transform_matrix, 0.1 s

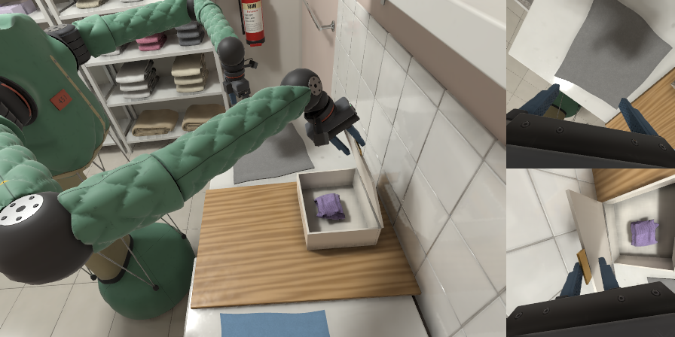R 978 -306 275, 61 -2 -79, -79 2 -61, 30. L 689 76 185, 0 0 -100, 45 -89 0, 110. Camera 767 -846 750, -5 72 -69, 99 -4 -12
right matrix: -0.026 -0.792 0.610 0.978 -1.000 0.017 -0.019 -0.306 0.005 -0.611 -0.792 0.275; gripper: 0.030
left matrix: 0.893 0.450 0.004 0.689 0.450 -0.893 0.004 0.076 0.005 -0.002 -1.000 0.185; gripper: 0.110

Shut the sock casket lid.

right matrix: -0.026 -0.757 0.653 0.933 -1.000 0.019 -0.017 -0.305 0.000 -0.654 -0.757 0.256
left matrix: 0.893 0.450 0.004 0.689 0.450 -0.893 0.004 0.076 0.005 -0.002 -1.000 0.186
